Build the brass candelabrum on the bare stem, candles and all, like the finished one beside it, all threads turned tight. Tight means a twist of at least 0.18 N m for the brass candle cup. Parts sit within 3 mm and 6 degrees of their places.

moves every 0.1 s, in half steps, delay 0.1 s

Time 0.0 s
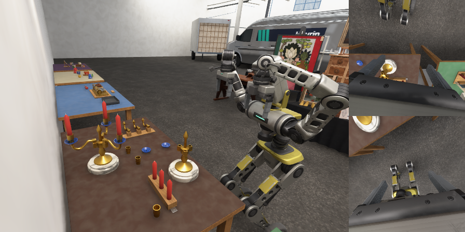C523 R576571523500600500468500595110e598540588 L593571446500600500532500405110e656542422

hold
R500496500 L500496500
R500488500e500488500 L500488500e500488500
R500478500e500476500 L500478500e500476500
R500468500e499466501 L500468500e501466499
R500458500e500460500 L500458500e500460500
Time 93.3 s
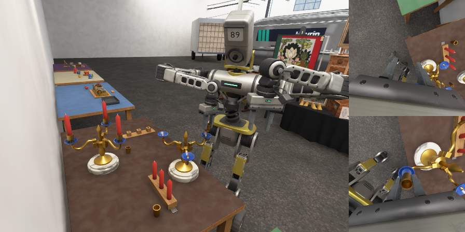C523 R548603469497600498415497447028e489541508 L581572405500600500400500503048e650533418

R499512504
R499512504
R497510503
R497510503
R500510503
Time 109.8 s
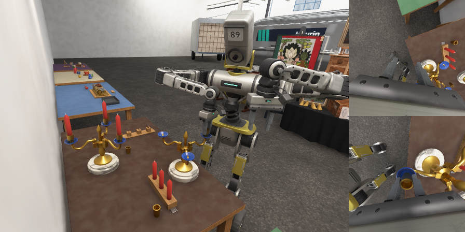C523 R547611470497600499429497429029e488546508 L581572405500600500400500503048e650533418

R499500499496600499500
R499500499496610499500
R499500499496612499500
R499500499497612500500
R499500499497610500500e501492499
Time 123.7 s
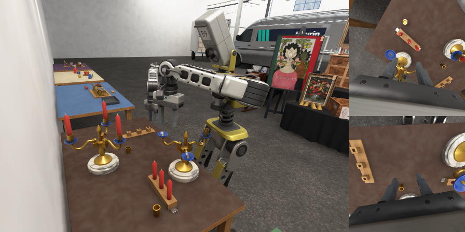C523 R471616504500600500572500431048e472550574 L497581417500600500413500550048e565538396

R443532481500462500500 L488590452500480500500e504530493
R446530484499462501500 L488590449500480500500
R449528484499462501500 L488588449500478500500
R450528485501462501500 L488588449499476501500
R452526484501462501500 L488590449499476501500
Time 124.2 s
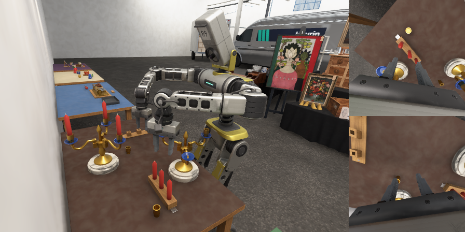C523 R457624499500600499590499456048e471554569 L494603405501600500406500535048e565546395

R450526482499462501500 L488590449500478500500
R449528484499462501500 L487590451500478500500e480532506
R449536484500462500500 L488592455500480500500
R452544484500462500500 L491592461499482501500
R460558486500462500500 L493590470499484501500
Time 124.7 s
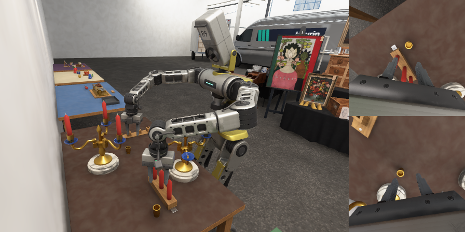C523 R442633495501600500600499494048e472562557 L491630390501600500401501512048e559558397

R472566492499466501500 L494582480500488503500
R484558496500478503500 L497562492501494501500
R496542499 L500540497500498500500
R500522500500498500500 L500518500
hold
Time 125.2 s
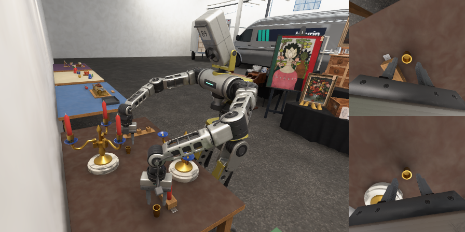C523 R437647493500600500599500514048e475570550 L490647387500600500400500505048e555566399

L500500500
L500500500
hold
hold
L500512500e494498503
L500524500
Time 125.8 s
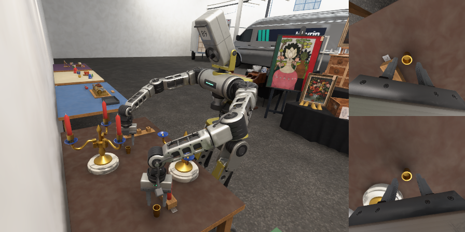C523 R437647493500600500599500514048e475570550 L490648387500600500400500505048e555566400

L499534499
L500540500
L500534500
L500522500
L500512500
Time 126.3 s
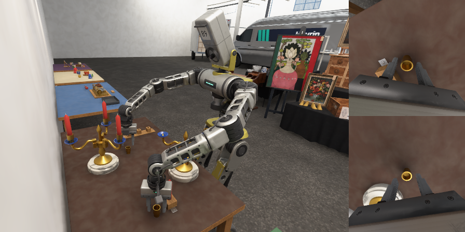C523 R437647493500600500599500514048e475570550 L489656387500600500400500505048e553570402

hold
hold
L500500500500500500475
hold
hold
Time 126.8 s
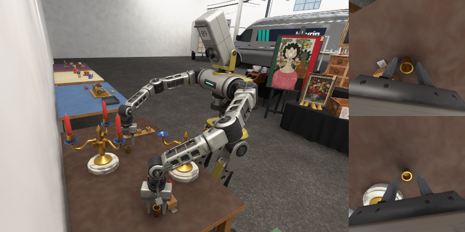C523 R437647493500600500599500514048e475570550 L489657386500600500400500505031e552571402

hold
hold
L500500500500500500492
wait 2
L500478500500496500500
L501456501500492500500
L501428501500482500500
L504414504500474500500
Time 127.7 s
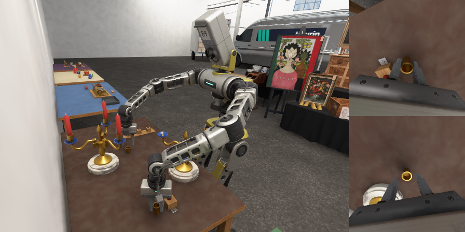C523 R437647493500600500599500514048e475570550 L490651387500600500400500501028e555566399

L506410508500468500500e527448481
L510414513501464499500
L514422517503462500500
L517430520503462500500
L522438524501462499500
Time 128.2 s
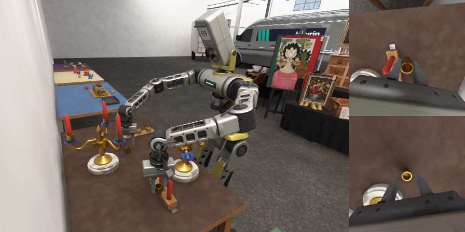C523 R437647493500600500599500514048e475570550 L492628390499600501405500469028e563555395

L524442529501462499500
L529450536501464499500
L532454539501464499500e532474493
L534456539501462499500
L534456539503462500500
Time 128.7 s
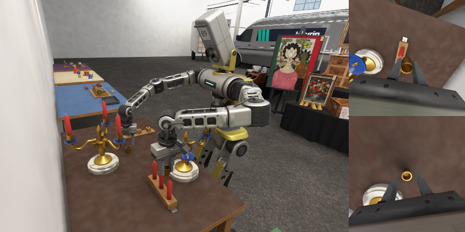C523 R437647493500600500599500514048e475570550 L500614399500600501421501438028e572549392

L536458541501462499500
L534456542501462499500
L536452546501462499500
L540450548501464499500
L542454549501466499500
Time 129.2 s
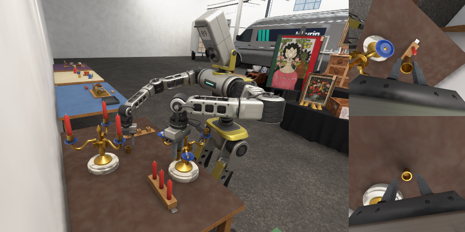C523 R437647493500600500599500514048e475570550 L510602410500600502448502415028e581546391

L542464549501470499500
L533492541501476499500
L523520528501482499500
L513536515501490499500
L504534504500494500500
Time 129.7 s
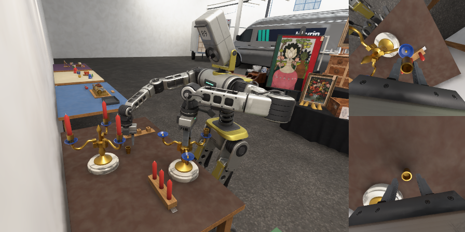C523 R437647493500600500599500514048e475570550 L519599421500600503468503405028e585546391

L500520500
hold
L500500500
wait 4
L500502500
L501508499
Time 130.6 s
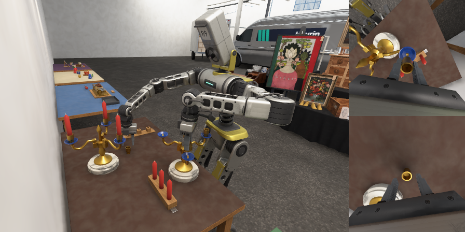C523 R437647493500600500599500514048e475570550 L519603421500600503470502405028e585547391

L503510497
L504510499
L503510500
L503510500e503498500
L501510499e503496500
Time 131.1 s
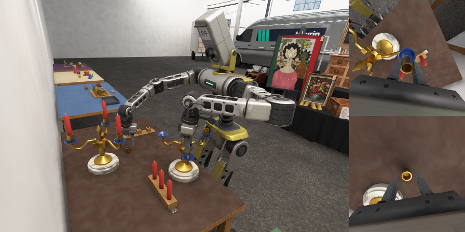C523 R437647493500600500599500514048e475570550 L520606420500600503470502405028e586548391

L501510499
L501510499
L501510499
L500510500
L501512501
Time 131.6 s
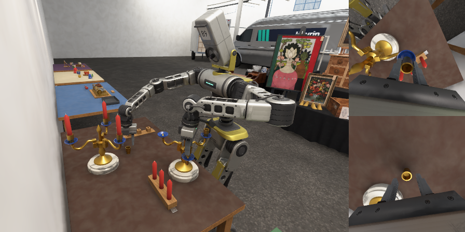C523 R437647493500600500599500514048e475570550 L520609420500600503470502405028e586548391

L501510501
L500510500
L500508500
hold
L500504500500500500500
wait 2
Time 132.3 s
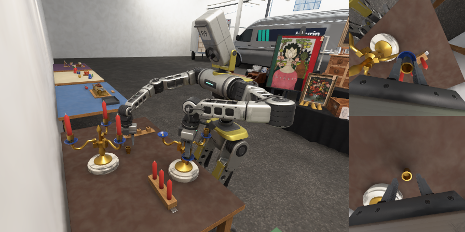C523 R437647493500600500599500514048e475570550 L520611420500600503470503405028e586549391

L500504500499542501500
L500504500500584503500
L500504500500602503500
L500504500499604504500e499494501
L500504500499604504500
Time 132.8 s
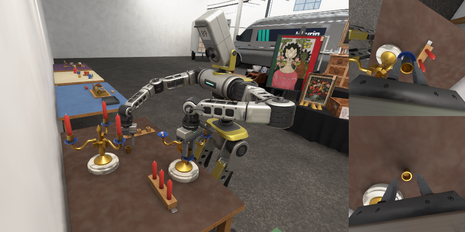C523 R437647493500600500599500514048e475570550 L520611420499600504417502445028e587549391

L500504500497604503500
L500504500497604503500
L500504500497604503500
L500504500499604504500
L500504500499604504500e503498500
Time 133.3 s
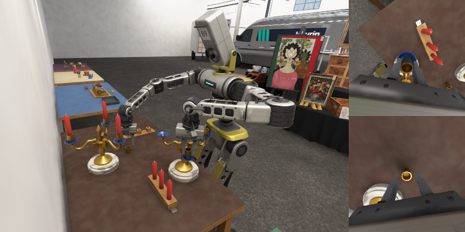C523 R437647493500600500599500514048e475570550 L520611420500600503404499527028e586549391

L500504500497604503500
L500504500497604503500
L500504500499604504500
L500504500499604504500
L500504500497604503500e497498500
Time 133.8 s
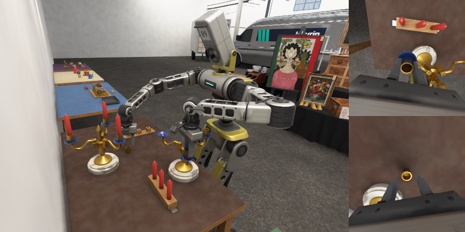C523 R437647493500600500599500514048e475570550 L520611420499600503476497597028e587550390

L500504500497598503500
L500504500499562501500
hold
hold
L500504500499502501500
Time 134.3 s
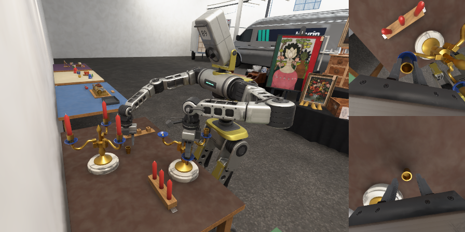C523 R437647493500600500599500514048e475570550 L520611420500600503521497598028e586550390

hold
hold
L500500500500500500500
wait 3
L500500500500500500515
hold
hold
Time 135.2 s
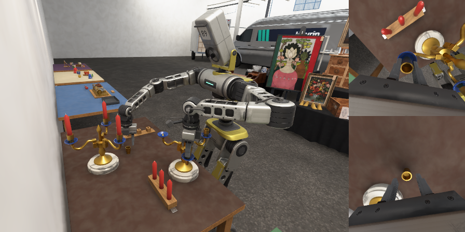C523 R437647493500600500599500514048e475570550 L520611420500600503522497597040e587550390

hold
L500500500500496500500
L500502500499462499500
L500504500500420497500
L500502500500396497500
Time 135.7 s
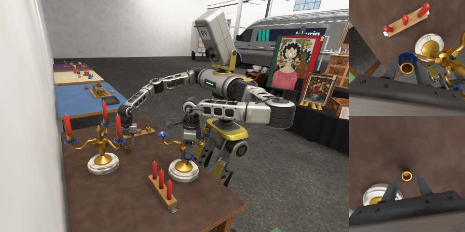C523 R437647493500600500599500514048e475570550 L520611420500600503493497600043e586550390

L500500500500390497500
L501500501500390497500e503494500
L500502500500388497500
L500500500500388497500
L500500500501388496500
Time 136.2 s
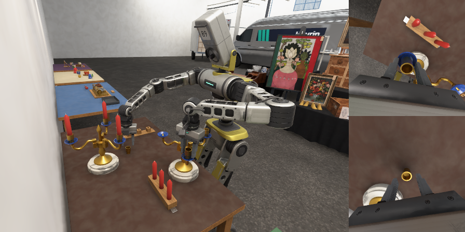C523 R437647493500600500599500514048e475570550 L520611420499600503411498545043e586550390

L500500500501390496500
L500500500500390497500e500494500
L500500500500388497500
L500500500500388497500
L500500500500390497500
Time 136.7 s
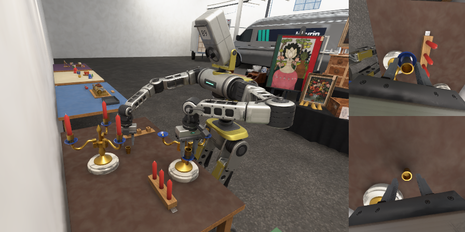C523 R437647493500600500599500514048e475569550 L520611420500600503416501446043e586550390

L500500500500390497500
L500500500500388497500e500496500
L500500500501388499500
L499500501501390499500
L500500500501390496500e500494500
